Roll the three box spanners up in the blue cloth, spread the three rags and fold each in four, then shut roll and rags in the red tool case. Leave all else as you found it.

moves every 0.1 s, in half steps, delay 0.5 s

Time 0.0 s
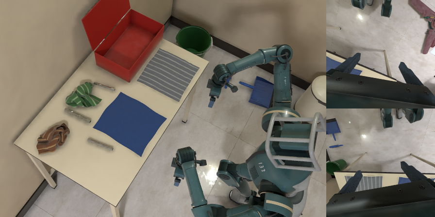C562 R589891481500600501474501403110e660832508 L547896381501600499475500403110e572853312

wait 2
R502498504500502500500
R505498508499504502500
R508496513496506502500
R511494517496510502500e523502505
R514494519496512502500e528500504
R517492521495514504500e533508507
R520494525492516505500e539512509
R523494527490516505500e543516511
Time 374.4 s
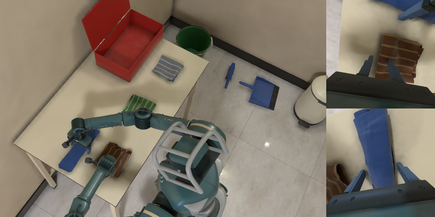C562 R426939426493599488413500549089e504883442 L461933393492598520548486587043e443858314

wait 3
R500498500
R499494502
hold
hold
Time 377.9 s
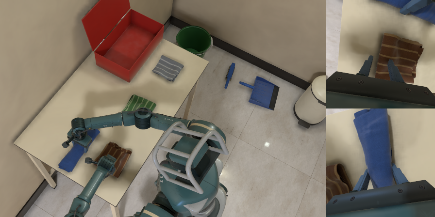C562 R426939426493599488413500549058e504883442 L461933393492598520548486587043e443858314

hold
R500502500500500500497
R500502500500500500497
hold
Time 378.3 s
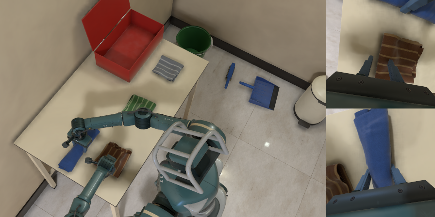C562 R426939426493599488413500549051e504883442 L461933393492598520548486587043e443858314

hold
R500500500500500500496
hold
hold
hold
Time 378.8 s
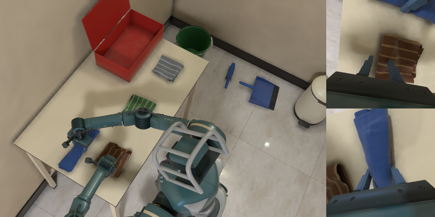C562 R426939426493599488413500549050e504883442 L461933393492598520548486587043e443858314

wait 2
R500498500502502504505
R501498498503502509500
R501496498506500513500
R500494500507500512500
R500496500507500512500
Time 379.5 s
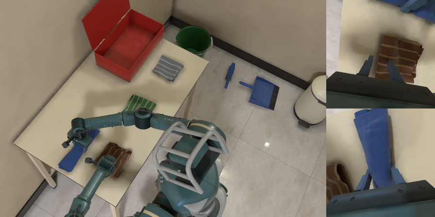C562 R426939426493599488413500549049e504883442 L461933393492598520548486587043e443858314

R501494498506500513500
R500496500504500512505
R500498500505500510500
R501496498507500512500
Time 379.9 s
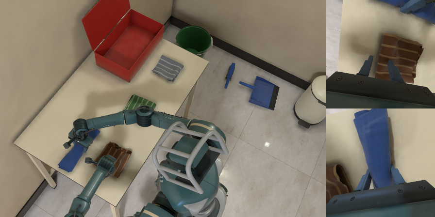C562 R426938426487599491413493549048e506885447 L461933393492598520548486587043e443858314

R501496498507500512500
R502498501507500512500
R503500499507500512505
R501502498505500510500
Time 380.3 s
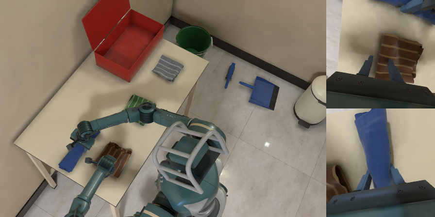C562 R426937426478597496414483549048e509886452 L461933393492598520548486587043e443858314

R500506500505500508505
R500502500503500507505
R500498500503500507505
R500498500504500505505
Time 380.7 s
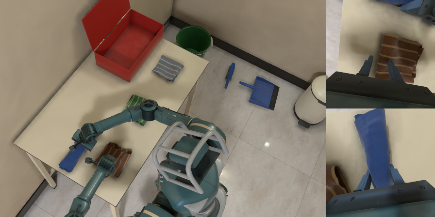C562 R426936426469595501416472548046e511886455 L461933393492598520548486587043e443858314

R500500500501500503505
R500500500500500500505
R500500500500500500505
R500500500500500500505
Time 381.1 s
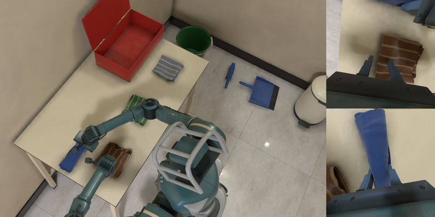C562 R426936426463593505419465546037e512887458 L461933393492598520548486587043e443858314

R500500500500500500505
R499500502500500500505
R500500500500500500505
R500500500
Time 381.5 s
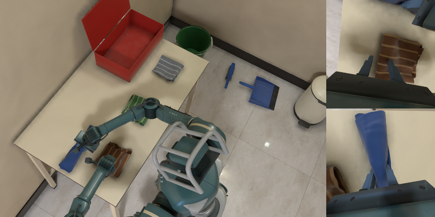C562 R427936426461592506419463546027e513887458 L461933393492598520548486587043e443858314

R500500500500500500490
hold
hold
hold
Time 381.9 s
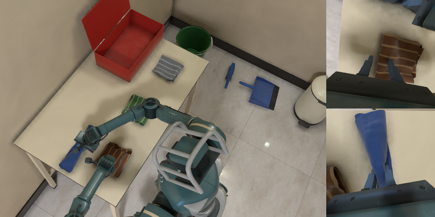C562 R427936426461592506419463546021e513887458 L461933393492598520548486587043e443858314

hold
hold
hold
R500496500
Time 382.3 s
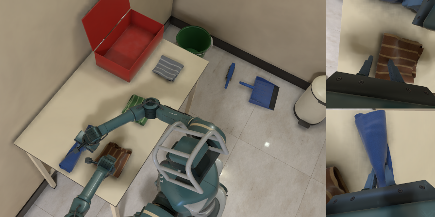C562 R427936426461592506419463546020e513887459 L461933393492598520548486587043e443858314

R499492502
R499486502
R500480500
R500476500
R500472500
R500466500
R500460500
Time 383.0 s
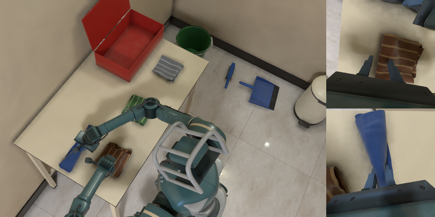C562 R427935426461592506419463546020e513887459 L461933393492598520548486587043e443858314

R500460500
R501464498
R500466500
R500470500
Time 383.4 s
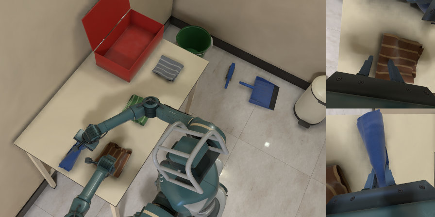C562 R426930426461592506419463546020e513885459 L461933393492598520548486587043e443858314

R500476500
R500484500
R500492500
hold
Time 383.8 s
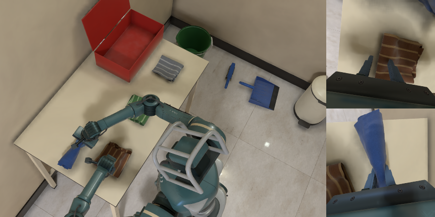C562 R426922426461592506419463546020e512881459 L461933393492598520548486587043e443858314

R501498498
hold
hold
hold
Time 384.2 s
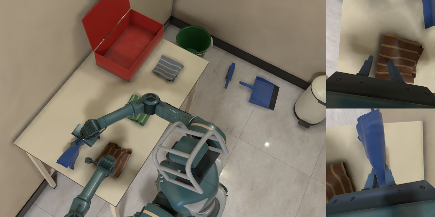C562 R426917426461592506419463546020e511878459 L461933393492598520548486587043e443858314

hold
hold
hold
hold
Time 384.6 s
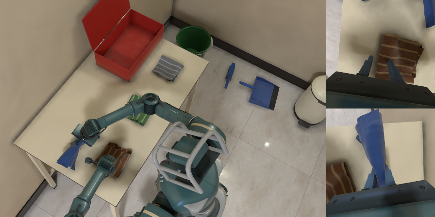C562 R426917426461592506419463546020e511878459 L461933393492598520548486587043e443858314

hold
hold
R507470519499516497500
R514444538497530493500
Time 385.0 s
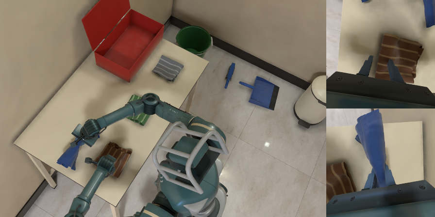C562 R426917426461592506419463546020e511878459 L461933393492598520548486587043e443858314

R516438541494534494500
R515448539494536494500
R513458535494536494500
R509464530495536497500
R509474527495536497500
R508478524495536497500
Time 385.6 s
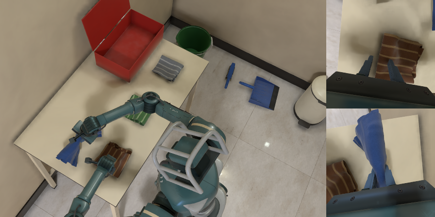C562 R428911430464593509424465555020e511875460 L461933393492598520548486587043e443858314

R506480523494536498500
R506480523494534498500
R505480525494534498500
R506480523495536497500
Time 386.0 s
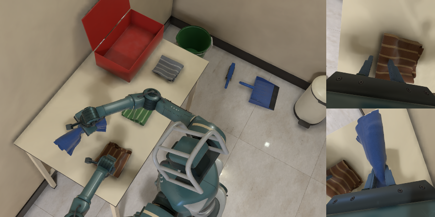C562 R431902438471595513441471575020e512869461 L461933393492598520548486587043e443858314

R506482523495536497500
R506484520494534498500
R506484520493536500500
R504484519492536502500
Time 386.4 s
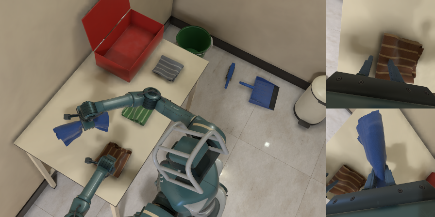C562 R433898443477596516463476590020e511867460 L461933393492598520548486587043e443858314

R504486519493534503500
R504488519493534503500
R504488519493536503500
R502488518492536505500
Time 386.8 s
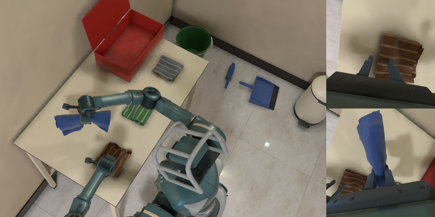C562 R434894448484597516488482598020e511864459 L461933393492598520548486587043e443858314

R502488518492534505500e502504501
R505488518492534502500
R503488517492536502500
R502486516493536503500
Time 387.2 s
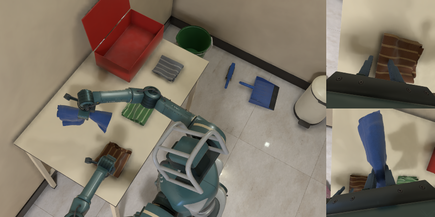C562 R435891452487598515515487598020e511862459 L461933393492598520548486587043e443858314

R503488517493534503500
R503490517495534504500
R502490518496536507500
R499490516495536508500
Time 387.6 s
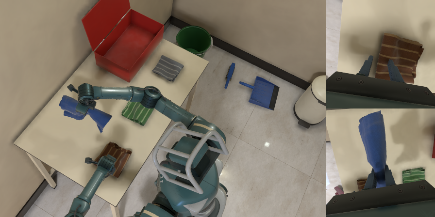C562 R436889457489599512541494591020e511862459 L461933393492598520548486587043e443859314

R500490514496534507500
R502490516497534508500
R502490516497534508500
R500490514496534507500
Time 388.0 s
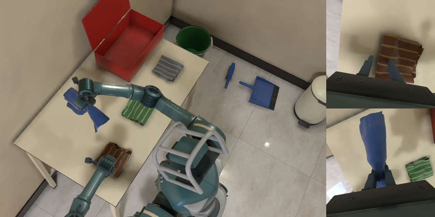C562 R436887460489599510564500577020e511861460 L461933393492598520548486587043e443859314

R500490514496536507500
R500490514497536508500
R500490514496534509500
R500490514496534509500
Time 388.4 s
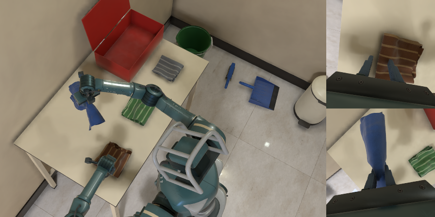C562 R437885464486599510582506556020e512861462 L461933393492598520548486587043e443859314

R500490514497536508500
R500492514500536507500
R501492513502534508500
R500492512502534508500
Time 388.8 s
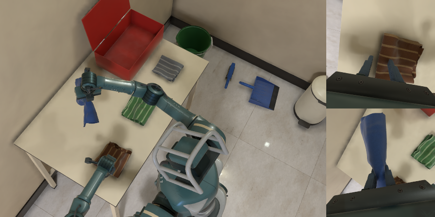C562 R437884467484598511594512532020e513861463 L461933393492598520548486587043e443859314

R500492512502534508500
R500492512502536508500
R501492513502536508500
R501492513502534508500
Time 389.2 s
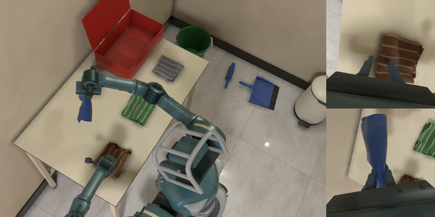C562 R437882470481597514598518505020e514861464 L461933393492598520548486587043e443859314

R501492510502534508500
R501494510502532508500
R501496506501520506500
R501498503
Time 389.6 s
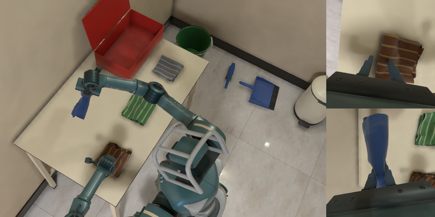C562 R437881473480596520595524479020e515861465 L461933393492598520548486587043e443859314

hold
hold
hold
hold
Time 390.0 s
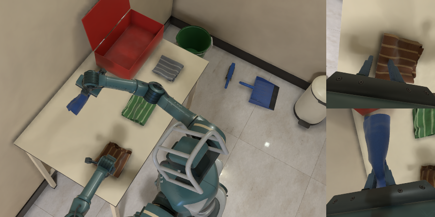C562 R437880476480594527584530456020e515860464 L461933393492598520548486587043e443859314

hold
hold
L500506500
L500512500
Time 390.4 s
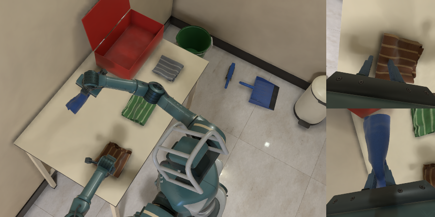C562 R437880476480594527583531453020e515861464 L461933393492598520548486587043e443859314

L502516501
L502516501
L500514500502502501500
L500512500
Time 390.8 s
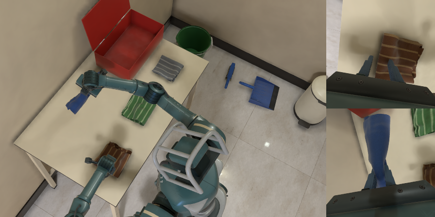C562 R437880476480594527583531453020e515860464 L461933393492598520548486587043e443859314

L501508498
hold
hold
hold
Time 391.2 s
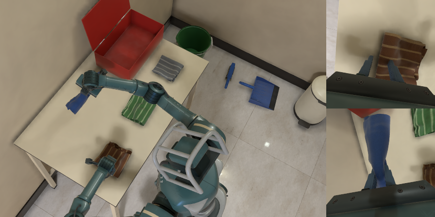C562 R437880476480594527583531453020e515860464 L461936393492598520548486586043e442860315

L500502500
L500504500
L500504500
L502504501
L502506501
L500506500
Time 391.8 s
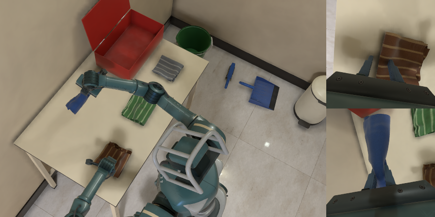C562 R437880476480594527583531453020e515860464 L461938393492597521549486586043e442861315

L500506500
R500498500
L499506502501500498493
L502504504
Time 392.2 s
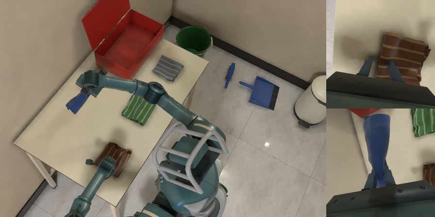C562 R437880476480594527583531453020e515860464 L461939393492597521549486586043e442862315

L503504507501500498488
L505502510504500498500
L503502509506500499493
L503502507506500499500
L505502508505500496494
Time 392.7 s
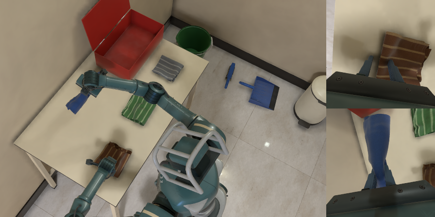C562 R437879476480594527583531454020e515860464 L461939393492598520549486586038e442862315

L505502508505500496500
L503502507504500498494
L503502507504500498500
L503502507506500499493
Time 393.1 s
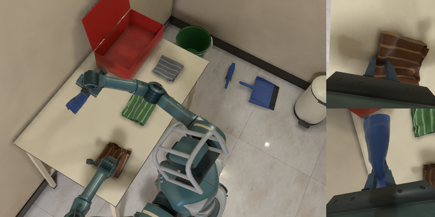C562 R437879476480594527583531453020e515860464 L462939395492597522549484586025e442863316

L503504507506500499494
L502504504505500496495
L502504504505500496495
L502504504504500498495
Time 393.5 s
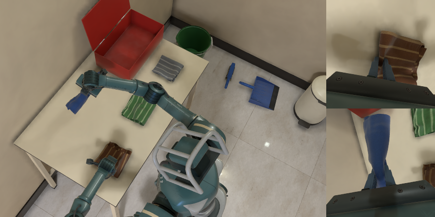C562 R437879476480594527583531453020e515860464 L463939396494597525548481586013e442864315

hold
hold
hold
L501502498500500500490
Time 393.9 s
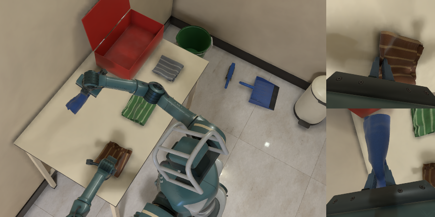C562 R437879476480594527583531454020e515860464 L463939397496596528548477585005e442864314

hold
hold
L500490500
L502482501
L501476503
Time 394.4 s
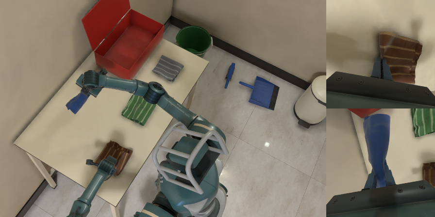C562 R437880476480594527583531453020e515860464 L463939397497596529548476585003e442865313

L502472504
L504470505496500502500
L505468508
L505464510496500502500
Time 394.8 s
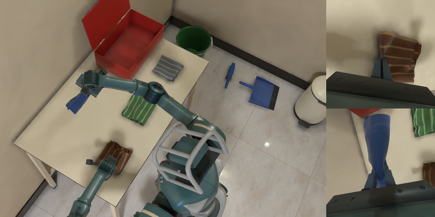C562 R437880476480594527583531453020e515860464 L463938397497596529548476585003e442865313

L508462510493500503500
L506460509493500503500
L505460508493500503500
L504458505495500504500e506468516
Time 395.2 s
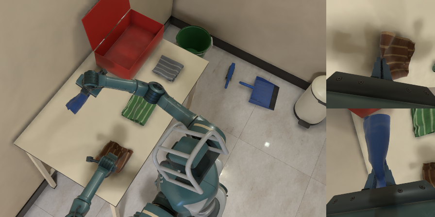C562 R437880476480594527583531453020e515860464 L464932398496596528548477585003e442862314

L502458501495500504500e508464513
L499456497493500503500e507470507
L498456496493500503500
L495458490493500503500
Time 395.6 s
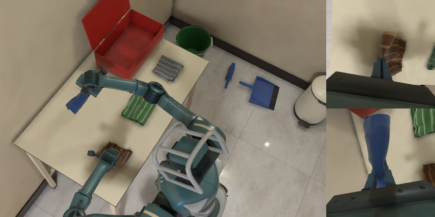C562 R437880476480594527583531453020e515860464 L465923401494597524548482586003e443857318

L492460483492500505500
L488462475492500505500
L485464469493500503500
L484466466495500504500
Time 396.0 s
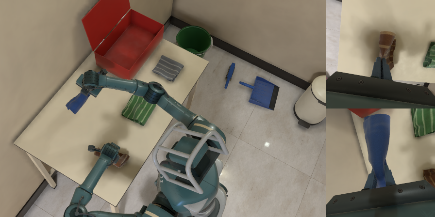C562 R437880476480594527583531454020e515860464 L465914401491598519549487586003e444850321

L485468469495500504500
L490480479
L495494492497500501500
hold
